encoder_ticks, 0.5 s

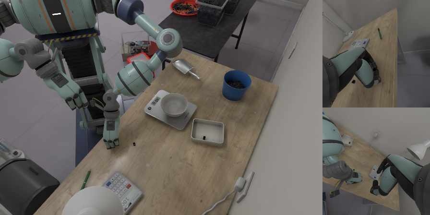R joints 86 21 -73 106 -115 78 -137, 518 52 283, 0 0 -100, 76 65 0, 14, tips 17 26 106, 17 68 108, 6 43 74, -10 40 66. L joints 79 38 -113 108 29 -55 86, 527 114 2, 0 -1 -100, -98 22 0, 1, tips 18 -34 107, 18 -55 109, 6 -43 74, -10 -40 66. Torso joints 421. Camera 1041 231 866, -60 13 -79, 22 97 -1
3029,2289,1216,3255,739,2940,491,14,17,26,106,17,68,108,6,43,74,-10,40,66,2944,2483,766,3282,2374,1425,3024,1,18,-34,107,18,-55,109,6,-43,74,-10,-40,66,421

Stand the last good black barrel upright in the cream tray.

3029,2288,1215,3255,739,2941,492,14,17,27,106,17,68,108,6,43,74,-10,40,66,2986,2532,766,3324,2410,1401,3025,0,18,-39,104,20,-51,106,6,-43,69,-10,-40,61,421
